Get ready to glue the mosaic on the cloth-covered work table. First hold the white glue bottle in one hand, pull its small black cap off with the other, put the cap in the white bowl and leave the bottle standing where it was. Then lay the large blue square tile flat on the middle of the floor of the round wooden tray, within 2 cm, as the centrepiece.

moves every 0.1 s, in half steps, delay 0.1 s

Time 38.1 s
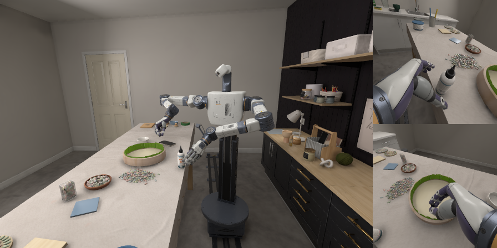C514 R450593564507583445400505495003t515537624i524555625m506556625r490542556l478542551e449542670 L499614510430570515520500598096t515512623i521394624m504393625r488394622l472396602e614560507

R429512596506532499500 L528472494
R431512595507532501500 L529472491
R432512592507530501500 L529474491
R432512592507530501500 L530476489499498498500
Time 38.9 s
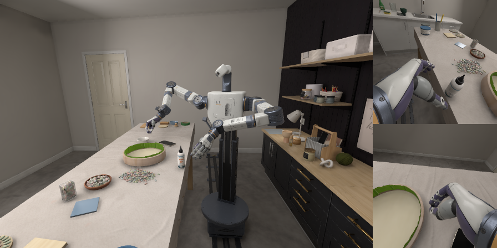C514 R420599604484587454408504540004t515537624i524555625m507555625r490543556l478542551e465514685 L512602506431572509513500599096t515512623i521394624m504393625r488394622l472395602e626551505

R452510564509536500500 L537468485501480493500e514468498
R461510550509538500500 L540466482501482493500e519470498
R463510545508536499500e488506492 L542466481501482493500e522470499
R456520557506526499500 L544464480499482494500
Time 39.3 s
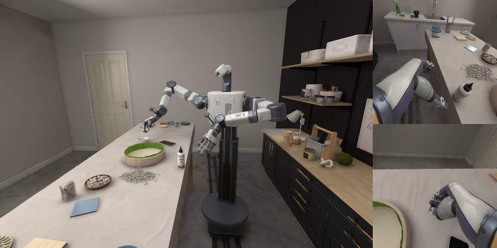C514 R411601616474590464421501561004t516537624i524555625m507555625r490543556l478542551e464514684 L520596502433575500500499600096t515512623i521394624m504393625r488394622l472395602e630544504

R443534574504516500500 L545464482499482494500
R439550583503512501500 L543462483499482492500
R444562576502510499500 L541464484499482492500
R459564556502508499500 L535472484499486494500
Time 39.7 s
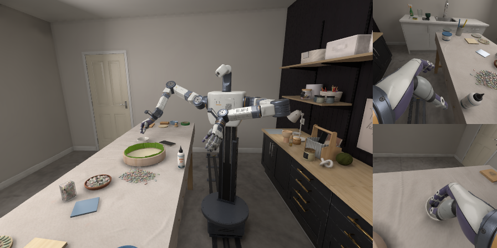C514 R399610631471590469427500569004t516537624i524555625m507555625r490543556l478542551e463515684 L529588498437578492487500599096t515512623i521394624m504393625r488394622l472395602e634539505

R474554534503506501500 L523480487500490496500
R489532514 L514490492501494497500
R497512503501502502500
R500502500500502500500 L502500499
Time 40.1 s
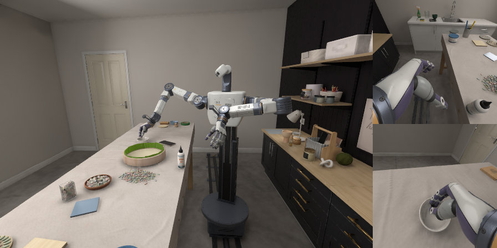C514 R396618635470591470429499571004t516537624i524555625m507555625r490543556l478542551e461519683 L532586496439579489482500598096t515512623i521394624m504393625r488394622l472395602e636537505

hold
R500500500
hold
hold
R500510500
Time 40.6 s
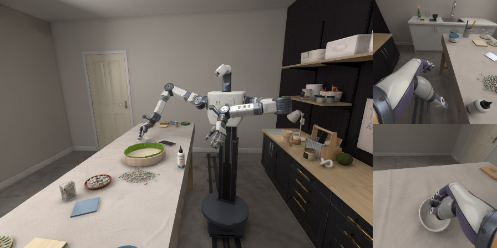C514 R396618635470591470430500571004t516537624i524555625m507555625r490543556l478542551e461519683 L532586496439579489482500598096t515512623i521394624m504393625r488394622l472395602e636537505

R502524499
R502540499
R499548498
R500546500
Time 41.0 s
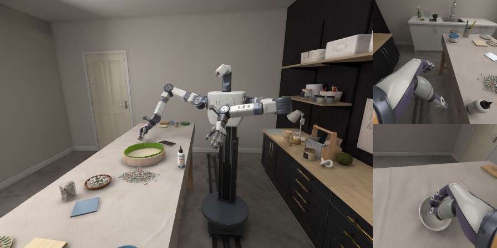C514 R396623635470591471430500571004t516537624i524555625m507555625r490543556l478542551e458523681 L532586496439579489482500598096t515512623i521394624m504393625r488394622l472395602e636537505

R502534499
R502518499
hold
hold
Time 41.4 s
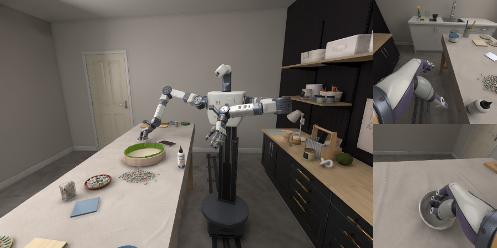C514 R396629635470591471430500571004t516537624i524555625m507555625r490543556l478542551e457526680 L532586496439579489482500598096t515512623i521394624m504393625r488394622l472395602e636537505

hold
hold
Rt501505498i499497499m500498499 L518500487
Rt499500500i500499500m500500501 L543498474
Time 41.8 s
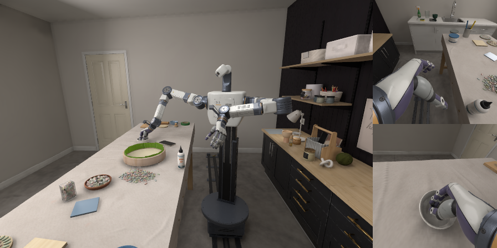C514 R396629635470591471430500571004t516536624i524555625m507555625r490543556l478542551e457526680 L533586496440579489483500598096t515512623i521394624m504393625r488394622l472395602e637537505

Rt500498500i500502500m500502500 L574496455
R500498500t500497500i500504500m500505500 L593494444
R500488500t500491500i500512500m500512500r500499502l500499501 L601494437e615498531
R498476501t500479500i500523500m500523500r500500504l500498505 L603494436e612498539
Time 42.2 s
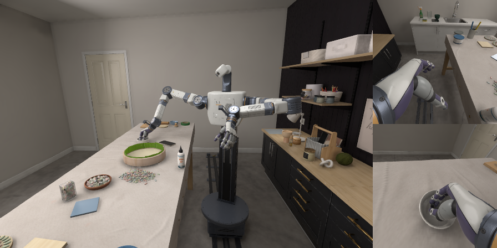C514 R396628635470591471430500571014t515532625i524560626m507561625r490543557l478541551e457526680 L550585486439579489482500598096t515512623i521394624m504393625r488394622l472395602e656537509

R500458500t500482500i500519500r500499504l500499504 L603494436e608502545
R501446502m500512500r500497504l501498504 L604496438e599508549
R499438498r500497504l501499504 L605494435e592508553
R495438494t500499500l501499504 L605494435e581510553
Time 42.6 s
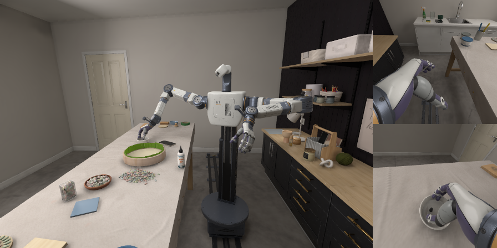C514 R396620635469591471430500571050t515514625i524579626m507579625r490540561l479539556e459522682 L568584475439579489483500598096t515512623i521394624m504393625r488394622l472395602e672538516

R493440484498500501500r500500502 L603496436e573506555
R488442474495500504500r500500502 L601496437
R483442464493500508500 L601494437
R478438455489500509500l500500501 L605492435
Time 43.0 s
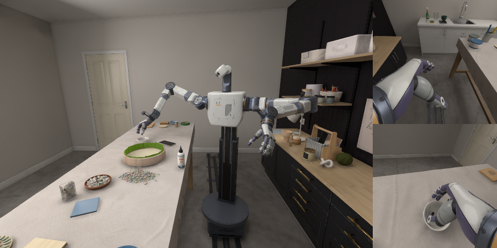C514 R394608632468589469430500571051t515514625i524579626m507580625r490540565l479539559e463517684 L588583462439579489483500599096t515512623i521394624m504393625r488394622l472395602e687539527

R477442449487500510500r500501501 L605496437
R476442447490500511500 L603496436
R475442445490500511500 L603496436
R473442446490500511500 L603494436
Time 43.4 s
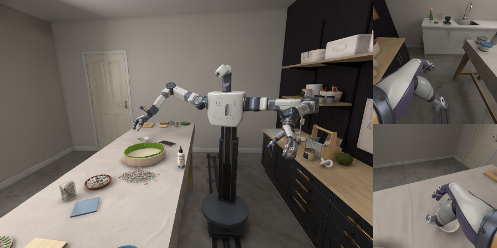C514 R389594620461584462430500571051t515514625i524579626m507580625r490540566l479539560e463518684 L612582448439579489483500599096t515512623i521394624m504393625r488394622l472395602e696542536

R476442447489500509500 L604494438e510500513
R477442449489502509500 L602494439e505498506
R481452458491502509500 L584496449e500496500
R485468467494500507500 L561498461
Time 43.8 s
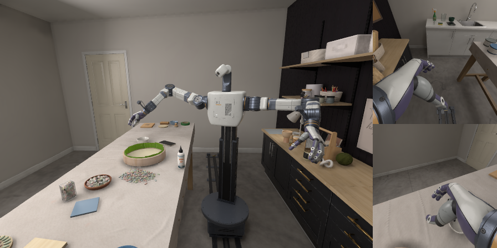C514 R384583610455578456431501572051t515514625i524579626m507580625r490540566l479539560e460522682 L631581436439579490483500598096t515512623i521394624m504393625r488394622l472395602e697542538

R492482482 L532498479
hold
R500500500498500501500
hold
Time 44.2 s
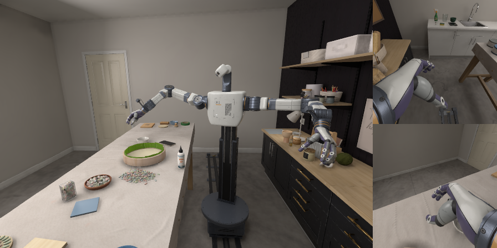C514 R383581607454577455430500572051t515514625i524579626m507580625r490540566l479539560e459523682 L635581434439579489483500599096t515512623i521394624m504393625r488394622l472395602e697542538

R500500500
B501500498
B504501493
B507503486
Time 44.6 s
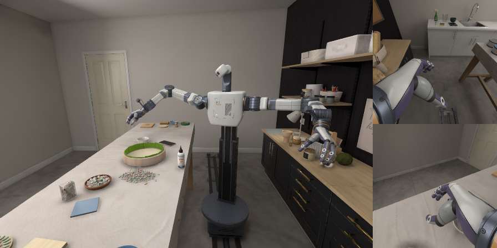C514 R383581609454576455431501572051t515514625i524579626m507580625r490540566l479539560e459523682 L634581433439579490483500599096t515512623i521394624m504393625r488394622l472395602e696542536

B511504479
B516506471
B520508464
B524510457
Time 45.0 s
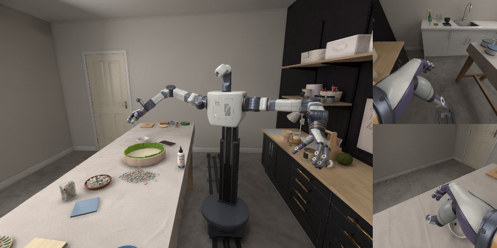C514 R381581619450576459437501578051t515514625i524579626m507580625r490540566l479539560e464523686 L617580423438579495492500600096t515512623i521394624m504393625r488394622l472395602e688542520

B527513451
B531516444
B534518439
R499500498 B536522434
